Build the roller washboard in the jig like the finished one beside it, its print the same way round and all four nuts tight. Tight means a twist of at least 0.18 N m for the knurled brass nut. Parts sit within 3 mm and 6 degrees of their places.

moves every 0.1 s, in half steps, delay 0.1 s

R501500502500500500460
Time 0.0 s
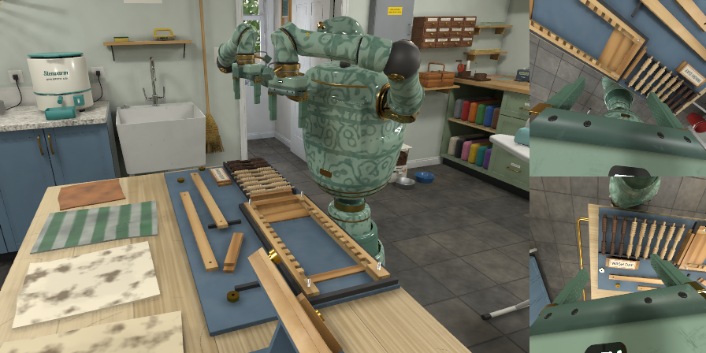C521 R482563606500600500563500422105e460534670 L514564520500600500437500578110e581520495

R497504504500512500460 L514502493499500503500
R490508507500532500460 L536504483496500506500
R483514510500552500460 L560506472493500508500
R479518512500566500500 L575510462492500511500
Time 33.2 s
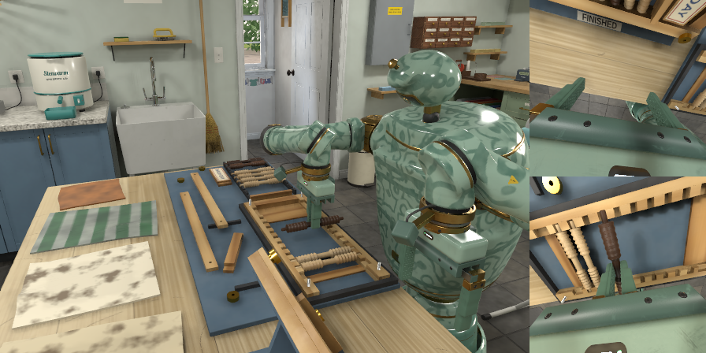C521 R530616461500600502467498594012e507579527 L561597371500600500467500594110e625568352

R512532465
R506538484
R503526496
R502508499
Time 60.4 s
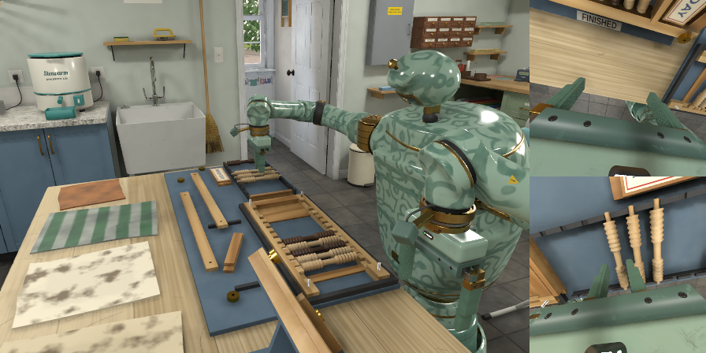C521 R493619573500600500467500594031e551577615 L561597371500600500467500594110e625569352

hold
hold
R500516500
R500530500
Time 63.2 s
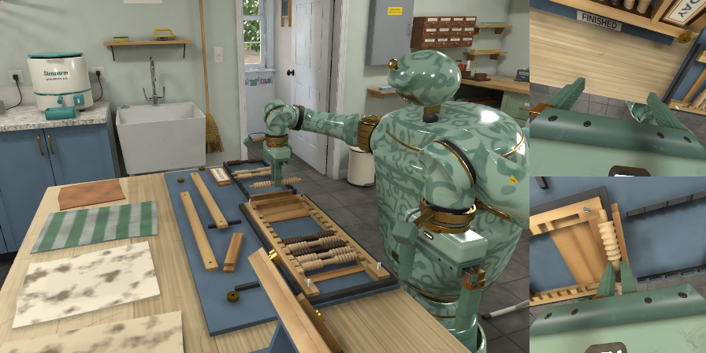C521 R508615525500600501467499594012e523578593 L561597371500600500467500594110e625568352

R534500393
R534500393
R534500393
R534500393
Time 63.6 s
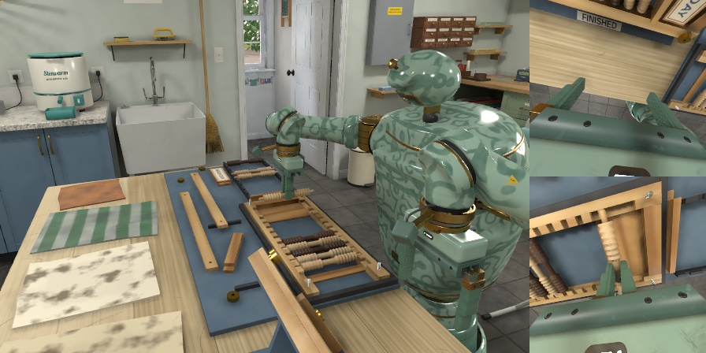C521 R516615502500600501467499594012e510579571 L561597371500600500467500594110e625568352

R534500393
R532502399
R527510417
R519520438
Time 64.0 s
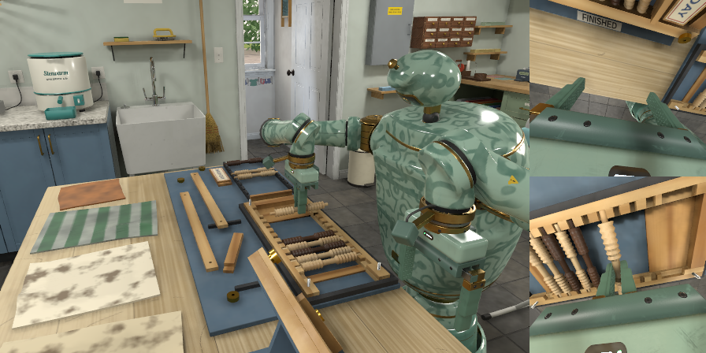C521 R523616481500600501467499594012e505580548 L561597371500600500467500594110e625568352

R512532464
R506538484
R502524495
hold
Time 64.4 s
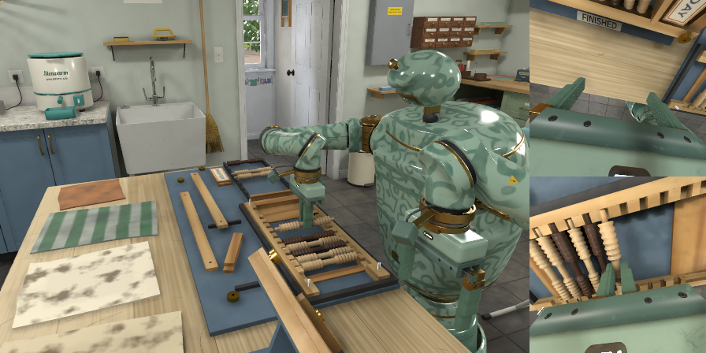C521 R524623476500600501467499594012e505584544 L561597371500600500467500594110e625568352

R501500502
hold
hold
hold
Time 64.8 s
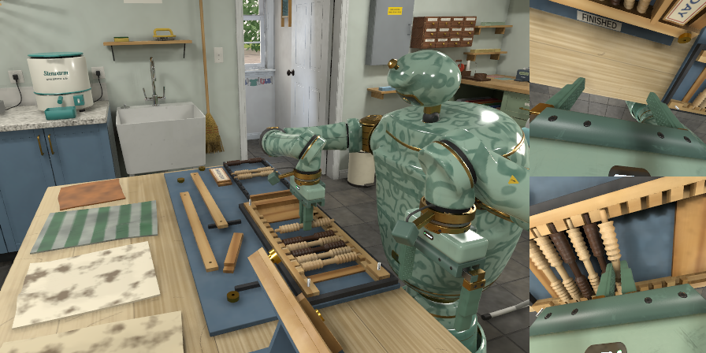C521 R524623476500600501467499594012e505584544 L561597371500600500467500594110e625568352

R498504501
R496510500
R496512502
R500514500
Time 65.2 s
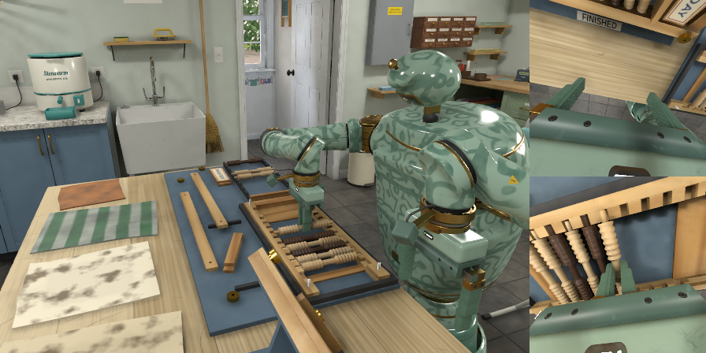C521 R524625476500600501467499594012e505585544 L561597371500600500467500594110e625568352

R502514499
R503514501
R501512502
R500510500
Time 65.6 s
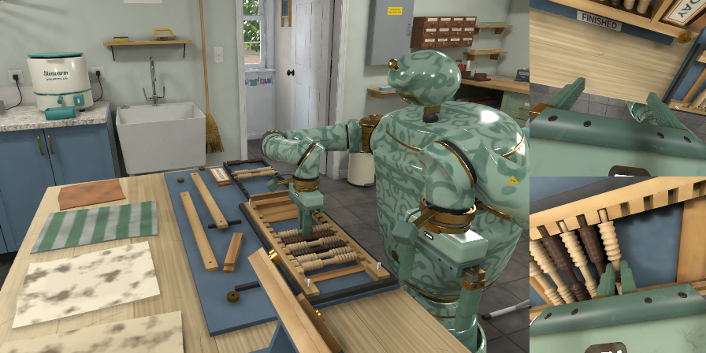C521 R524628476500600501467499594012e505587545 L561597371500600500467500594110e625568352

hold
hold
R501500502500500500510
R501500502500500500509
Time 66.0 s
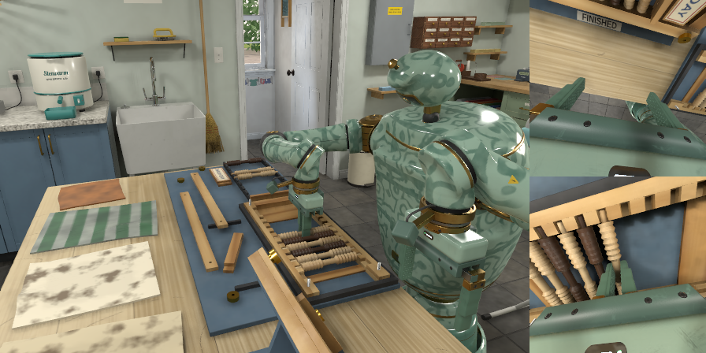C521 R524629476500600501467499594021e505588545 L561597371500600500467500594110e625568352

hold
hold
R502494499
R500470500
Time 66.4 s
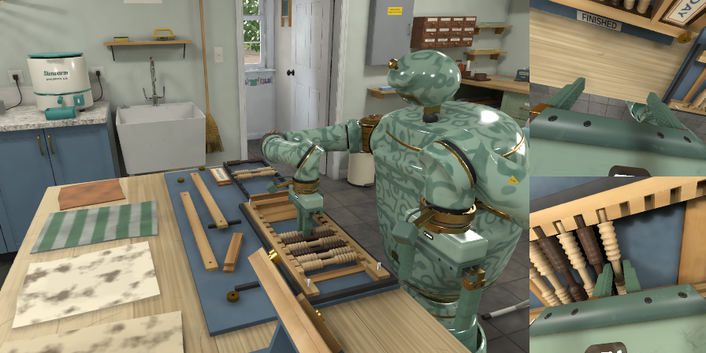C521 R524628476500600501467499594021e505587545 L561597371500600500467500594110e625568352

R499444507
R492440535
R481450564500500500510e504474565
R472472586e511488590
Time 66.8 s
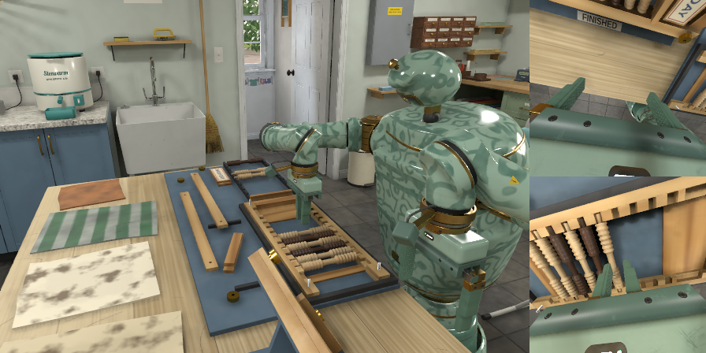C521 R521616486500600500467500594031e505580551 L561597371500600500467500594110e625568352

R469490599e520496603
R468498601e529496608
R470500600
R470500600
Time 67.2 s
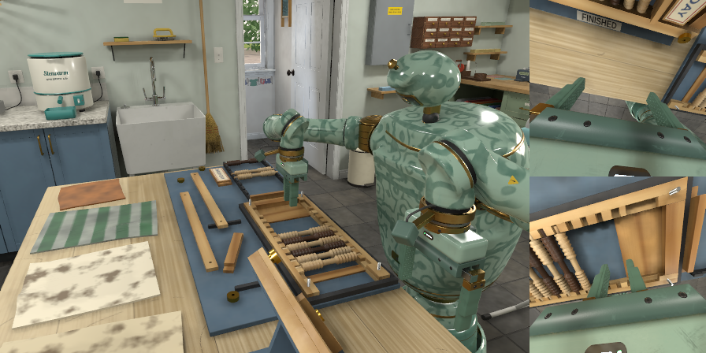C521 R514616505500600500467500594031e511579575 L561597371500600500467500594110e625569352

R469500603
R468500601
R470500600
R470500600
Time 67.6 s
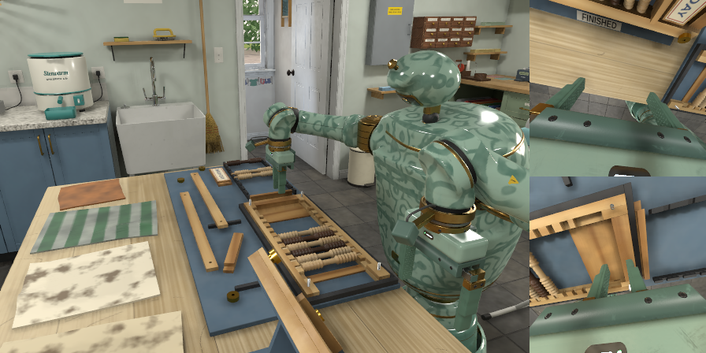C521 R507616527500600500467500594031e524578595 L561597371500600500467500594110e625569352

R468500601
R468500601
R468500601
R468500601
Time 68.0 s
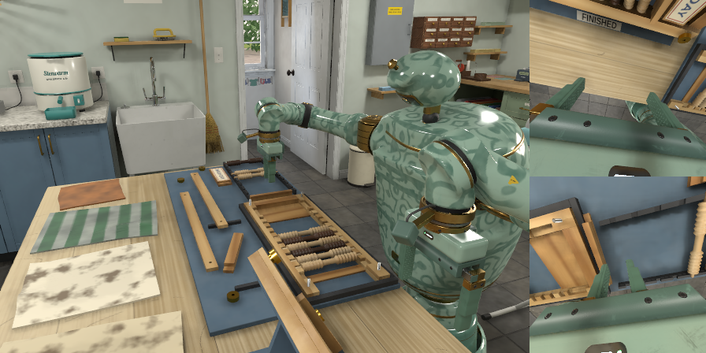C521 R500616549500600499467501594031e539577608 L561597371500600500467500594110e625569352

R470498600
R470498600
R468500601
R468502601
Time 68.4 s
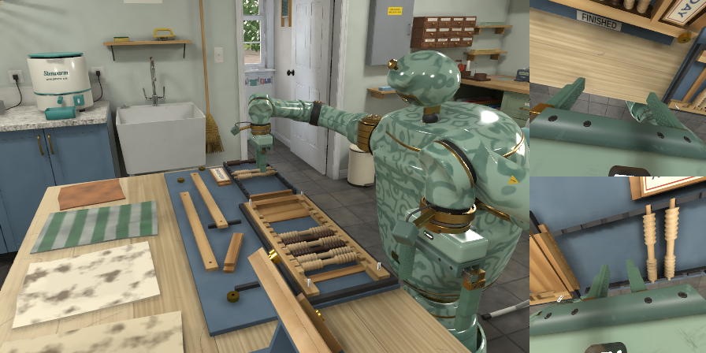C521 R492616573500600499467501594031e549577614 L561597371500600500467500594110e625569352

R468500601
R468498601
R468500601503502501500
R468500601
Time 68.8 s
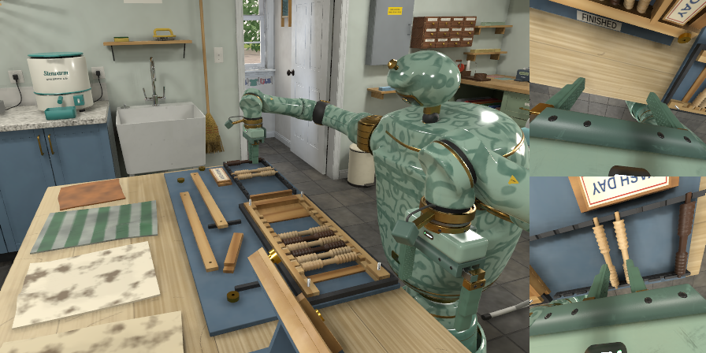C521 R486616593500600499467501594031e553577616 L561597371500600500467500594110e625569352

R467500599
R468500597
R471502589
R479510563
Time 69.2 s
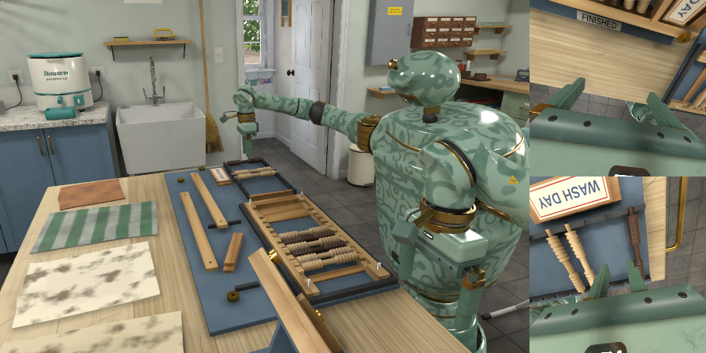C521 R478616615500600499468501595031e550577614 L561597371500600500467500594110e625569352

R487518537
R492514517
hold
hold
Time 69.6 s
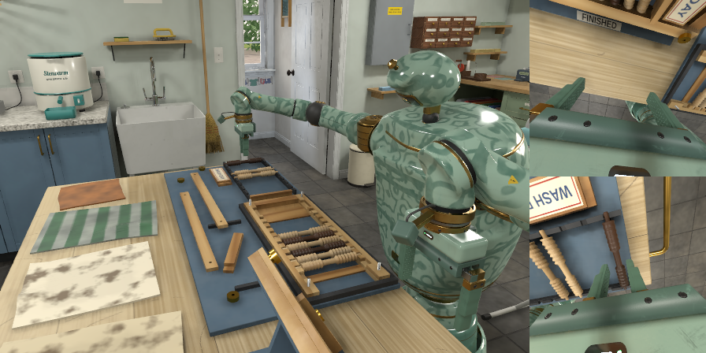C521 R477619619500600499468501595031e548578614 L561597371500600500467500594110e625569352

hold
hold
R499522498
R501542497502498499500
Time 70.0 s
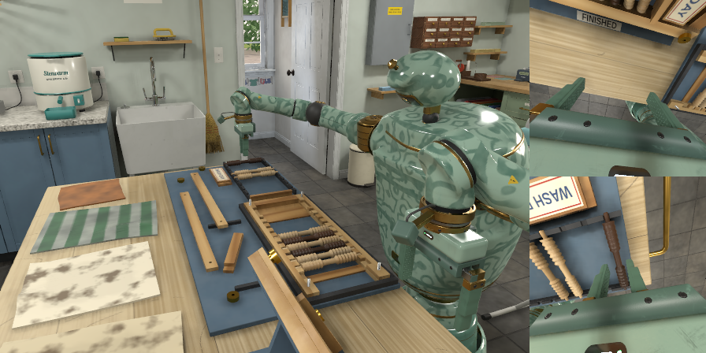C521 R477621618500600500468500595031e548578614 L561597371500600500467500594110e625569352

R502542499
R500532500
R500518500
hold
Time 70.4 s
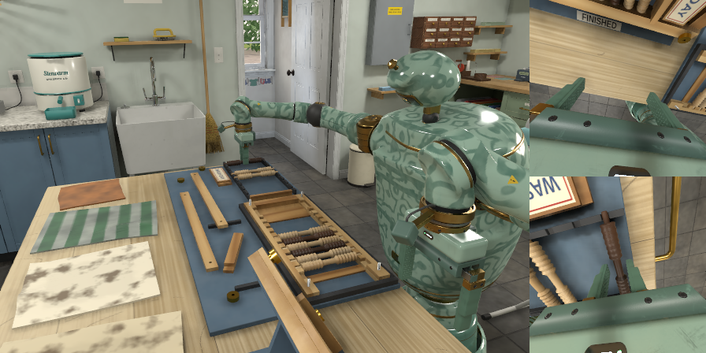C521 R477628618500600500467500594031e549579614 L561597371500600500467500594110e625569352

hold
R503500501498500501470
hold
hold
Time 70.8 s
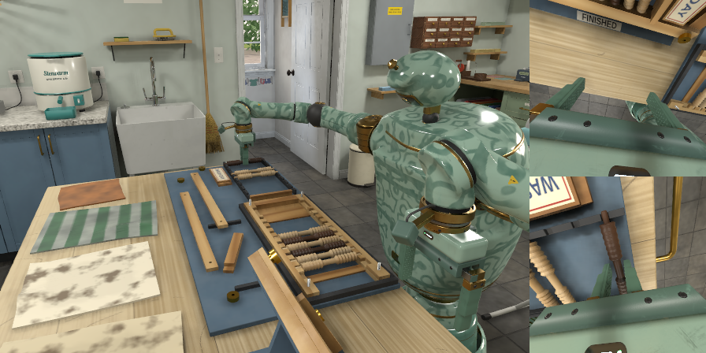C521 R477628618500600500467500594012e549579614 L561597371500600500467500594110e625569352

hold
R500494500
R502468499
R503444492
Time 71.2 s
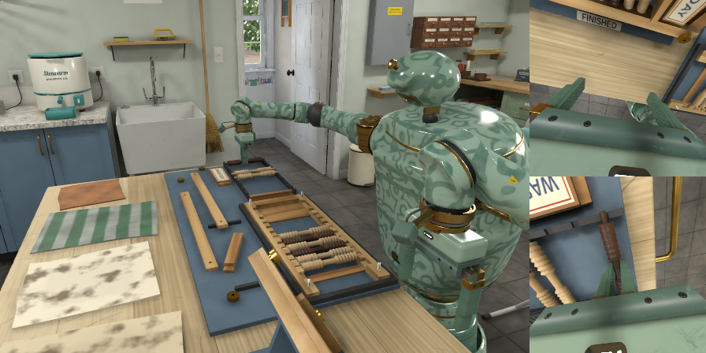C521 R477625618500600500467500594011e549578614 L561597371500600500467500594110e625569352

R512440464
R521452433
R530474413
R532492403
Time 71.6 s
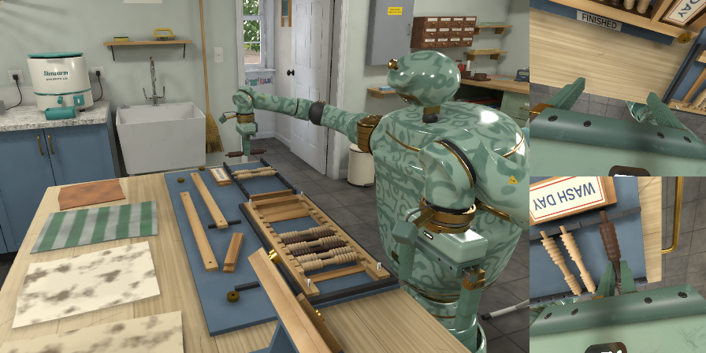C521 R481615606499600500467499594011e551577615 L561597371500600500467500594110e625569352

R534500398
R534500398
R534500398
R533500396
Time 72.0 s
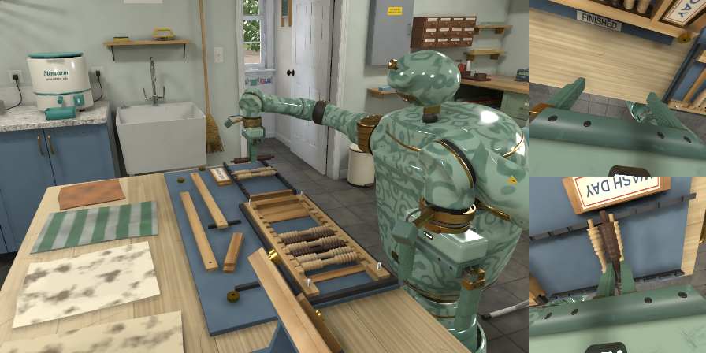C521 R488615584500600501467499594011e552577615 L561597371500600500467500594110e625569352

R533502396
R534502398
R536500397e463498482
R535500395e453494476
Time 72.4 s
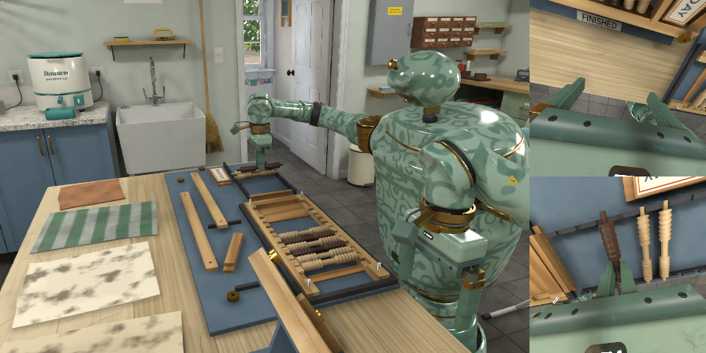C521 R496615562500600501467499594011e545578612 L560597371500600500467500594110e625568352

R533500396e448496469
R534500398
R534500398
R536500397
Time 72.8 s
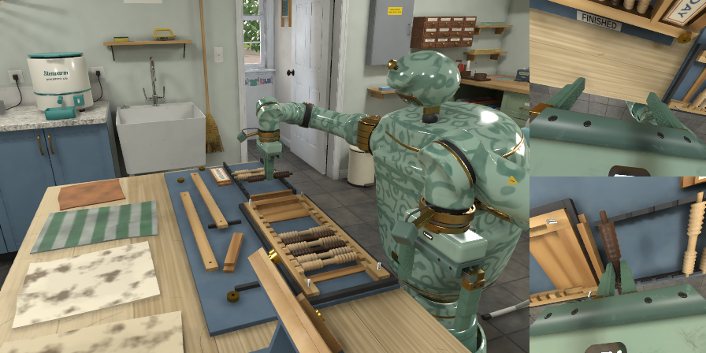C521 R504615537500600501467499594011e533577603 L561597371500600500467500594110e625569352

R535500395
R533500396497500499500
R534500398
R536500397
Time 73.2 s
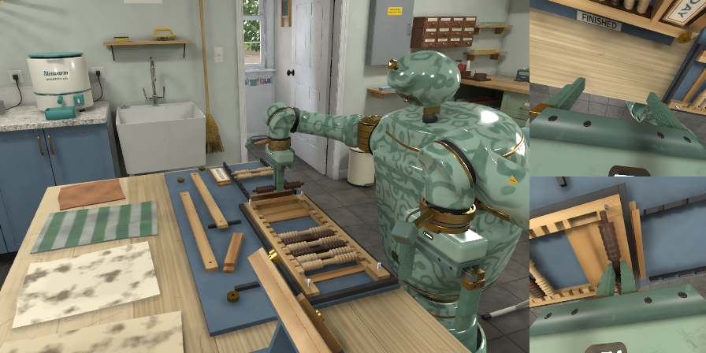C521 R510615518500600501467499594011e518578587 L561597371500600500467500594110e625569352

R534500398
R534500398
R535500400
R533502405
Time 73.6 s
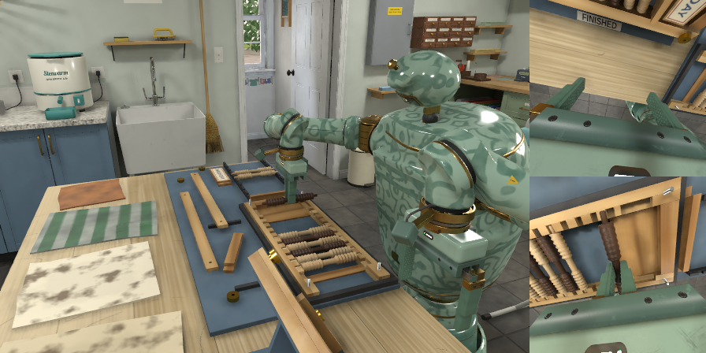C521 R519615493500600501467499594011e508579565 L561597371500600500467500594110e625569352

R526510424
R518520445
R510532469
R505536487
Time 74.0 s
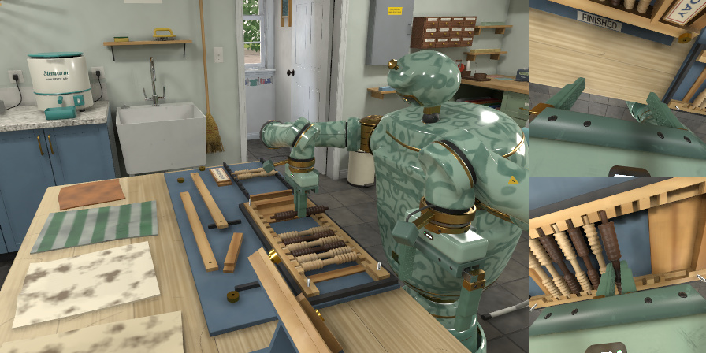C521 R522620483500600501467499594011e505582551 L561597371500600500467500594110e625569352

R503524496
hold
hold
hold
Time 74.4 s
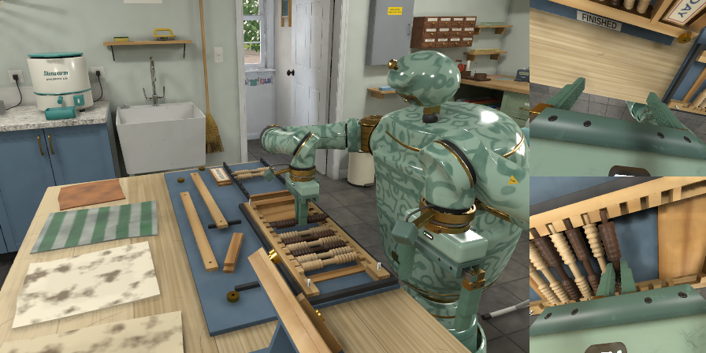C521 R522623483500600501467500594011e505584551 L561597371500600500467500594110e625569352

hold
R497504499
R495508498
R497512499
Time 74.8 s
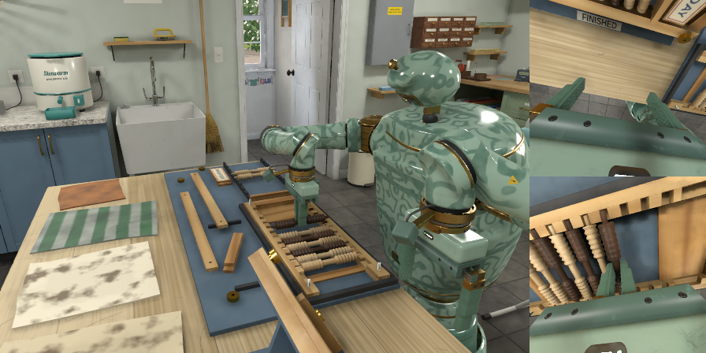C521 R521624482500600501467500594011e505585551 L561597371500600500467500594110e625569352

R500514500
R503514501
R503514501
R500512500
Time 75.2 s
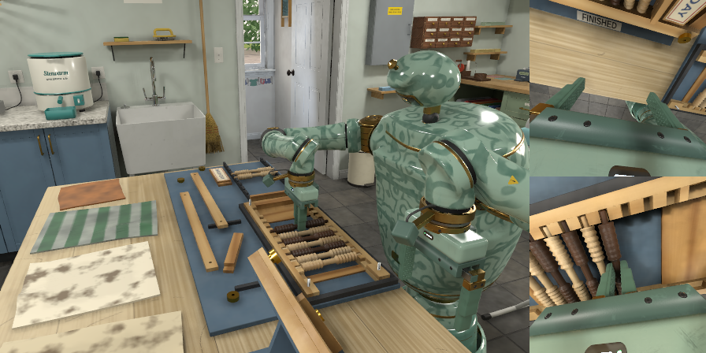C521 R521627482500600501467499594011e505587552 L561597371500600500467500594110e625569352

R500510500
hold
hold
R501494502
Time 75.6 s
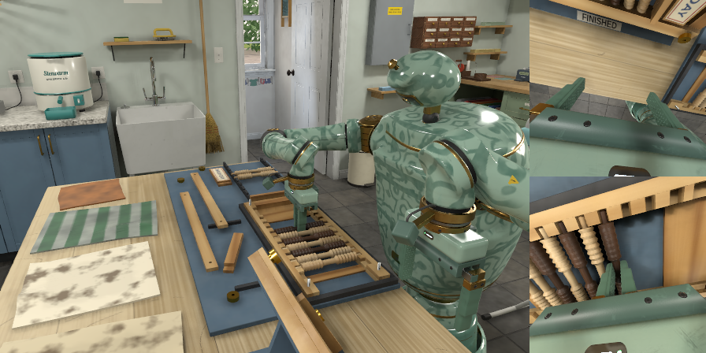C521 R521628482500600501467499594011e506587552 L561597371500600500467500594110e625569352

R501484502
R502476499
R502472499
R500462500
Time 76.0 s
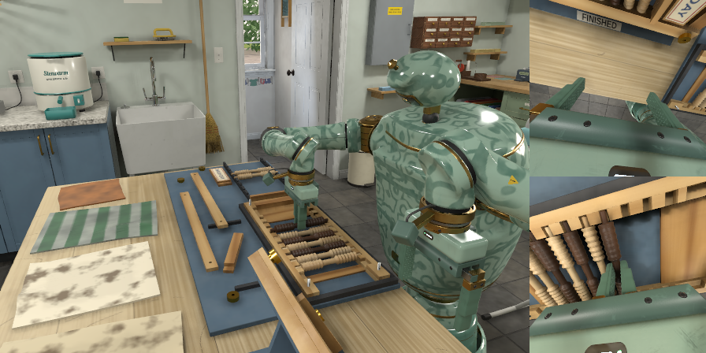C521 R521623482500600501467500594011e505585551 L561597371500600500467500594110e625569352

R501456502
R503476501
R504506500
R503526501
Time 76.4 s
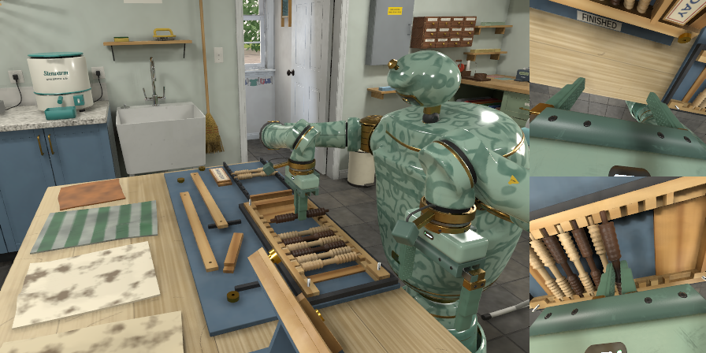C521 R522620482500600501467499594011e505582551 L561597371500600500467500594110e625569352

R501530502
R501520502
hold
hold
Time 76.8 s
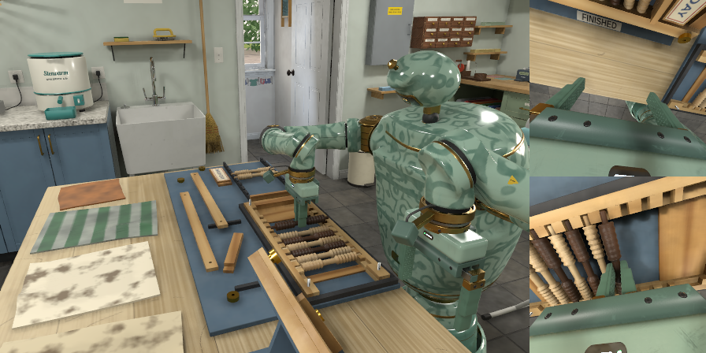C521 R522624483500600501467500594011e505584551 L561597371500600500467500594110e625569352

hold
hold
R503500501502500495500
R503500501503500492500
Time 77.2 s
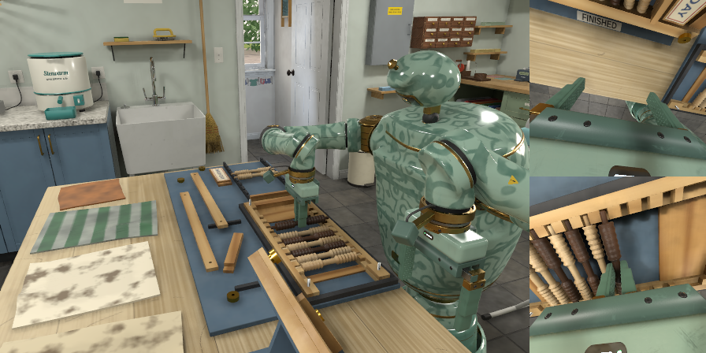C521 R522624483503600502467499594011e505585551 L561597371500600500467500594110e625569352

R500504500502500495500
R500506500e502514499
R498506501e502512499
R496504500
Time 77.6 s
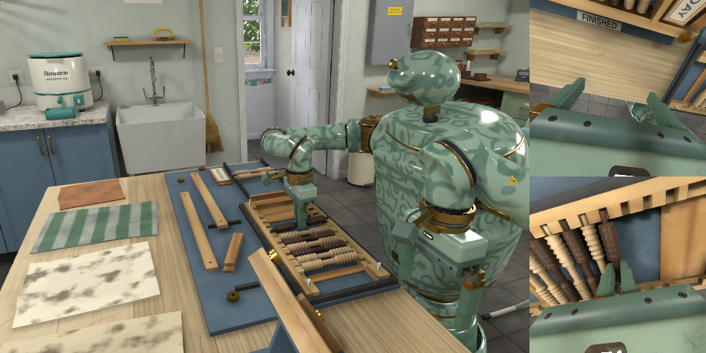C521 R521625483504600502467499594011e506586551 L561597371500600500467500594110e625568352

R497506499499500503500
R500508500498500505500
R503510501498500505500
R503512501497500504500
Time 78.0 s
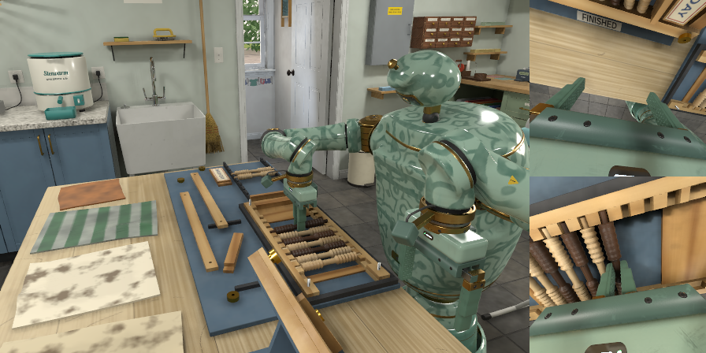C521 R521628482501600501467500594011e506587551 L561597371500600500467500594110e625569352

R501510502499500503500
R500506500
hold
hold
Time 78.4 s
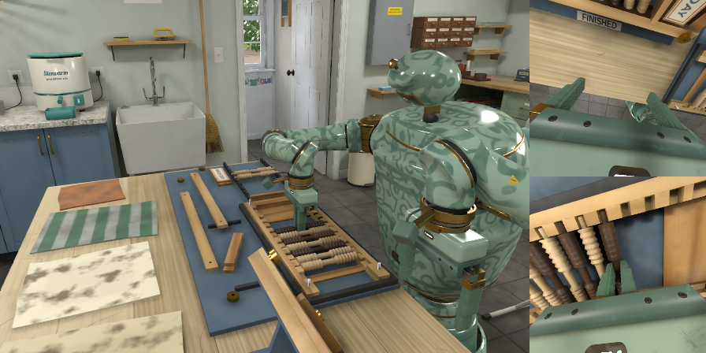C521 R521628483500600501467499594011e506588552 L561597371500600500467500594110e625568352

R500500500
hold
hold
hold
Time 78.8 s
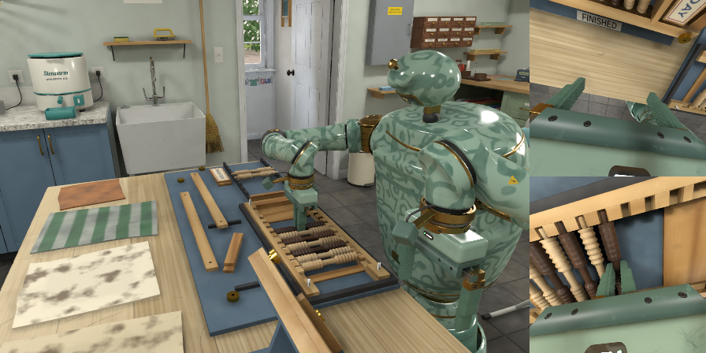C521 R521628482500600501467499594011e506588552 L561597371500600500467500594110e625569352

hold
hold
hold
hold
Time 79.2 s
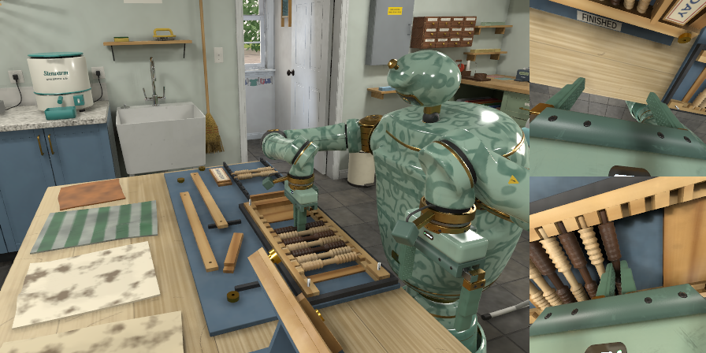C521 R521628482500600501467499594011e506588552 L561597371500600500467500594110e625569352

R500498500500500500510
R500500500500500500509
hold
R503482501
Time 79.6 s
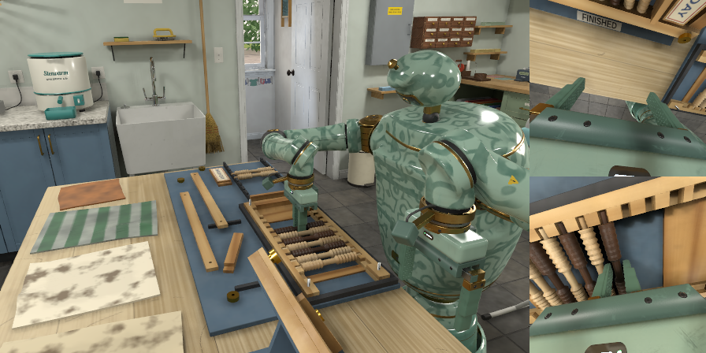C521 R521628482501600501467499594020e506588552 L561597371500600500467500594110e625569352

R501454502
R495442522
R485446553500500500510
R476462580
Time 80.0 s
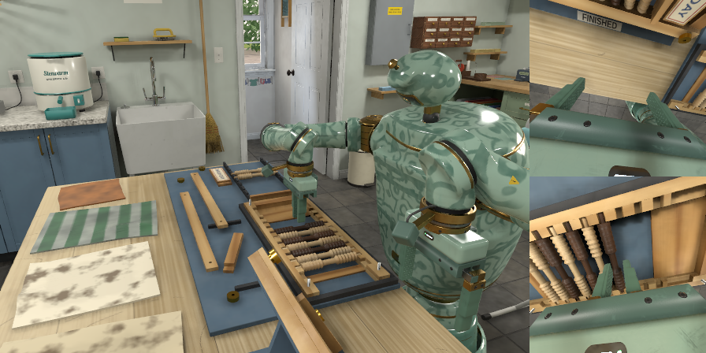C521 R519617490500600500467500594030e506581557 L561597371500600500467500594110e625569352

R472484595
R472496600
R471500602
R469500603
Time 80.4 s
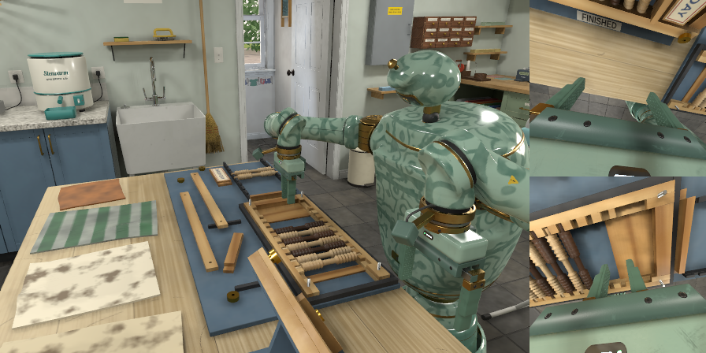C521 R513616509500600500467500594030e514579580 L561597371500600500467500594110e625569352

R471500602
R471500602
R469500603
R469500603
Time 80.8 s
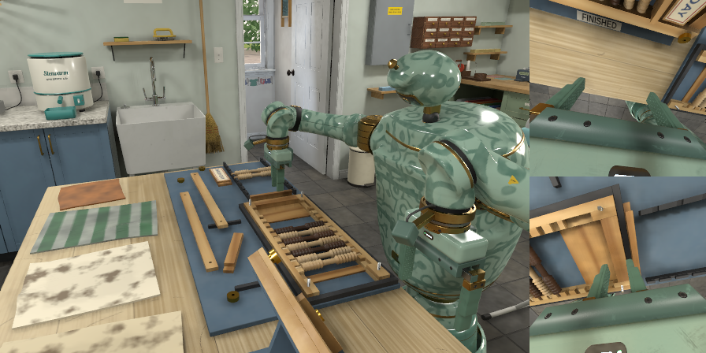C521 R505616534501600500467501594030e528577599 L561597371500600500467500594110e625569352

R471500602
R471500602
R469500603
R469500603
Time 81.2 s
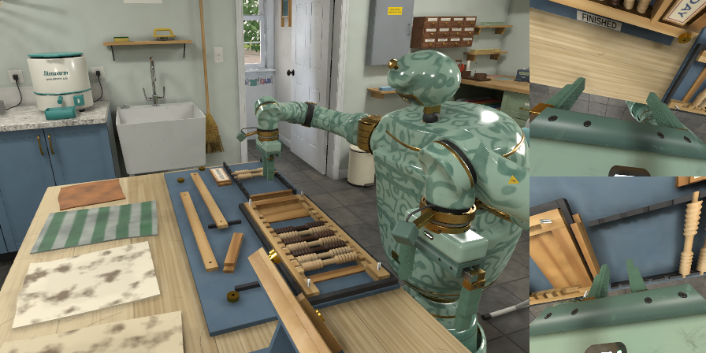C521 R498616557501600499467501594030e542577610 L561597371500600500467500594110e625569352

R469500603
R470500600
R472500595
R478508575
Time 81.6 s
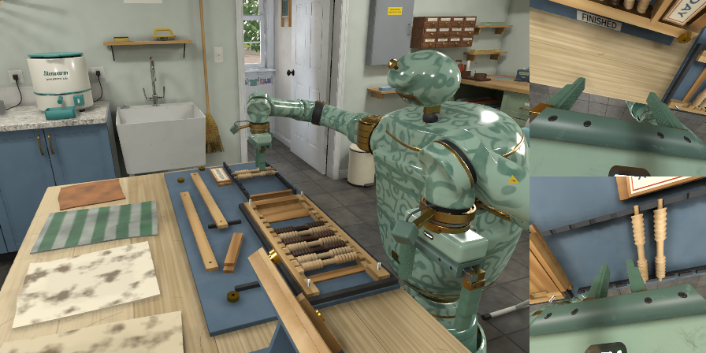C521 R491616577501600499467501594030e551577615 L561597371500600500467500594110e625569352

R485520547
R493518523
R497508508
hold
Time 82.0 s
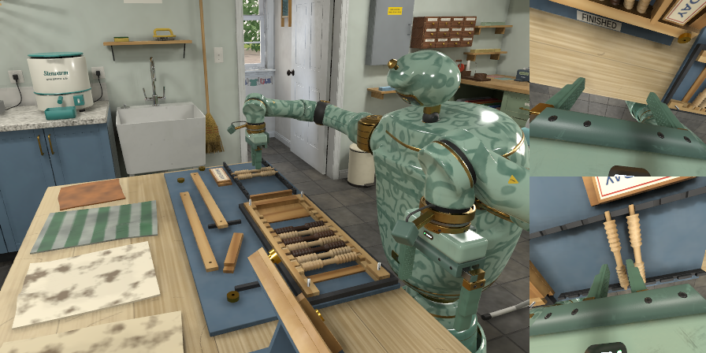C521 R490619582501600499467501594030e553577616 L561597371500600500467500594110e625569352

hold
hold
R500516500
R500530500
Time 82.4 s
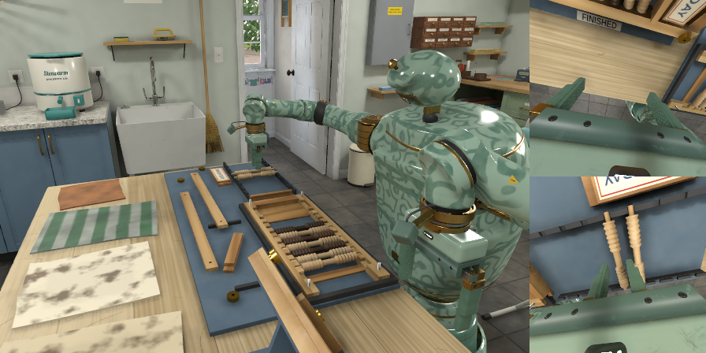C521 R490620582501600500467500594030e553577616 L561597371500600500467500594110e625569352

R500532500
R502528499
R502522499501500502500
R502520499
